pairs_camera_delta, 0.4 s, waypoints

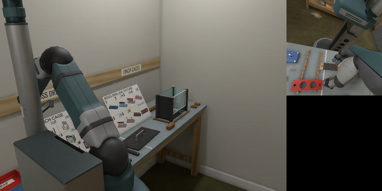R -434 231 1060, 0 77 64, 43 58 -70, 58, tips 15 10 124, 21 83 125, 4 83 125. Base. Camera 798, -2 -95 -31

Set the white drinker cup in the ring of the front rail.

position x=+27 y=+12 z=+35 rotation rx=+11.0 ry=+27.2 rz=+10.0 grip=-1 thumb thumb_x=+0 thumb_y=+1 thumb_z=-1 index index_x=+0 index_y=+0 index_z=+0 middle middle_x=+0 middle_y=+0 middle_z=+0 | base forward=+0 left=+0 turn_left=+0.0
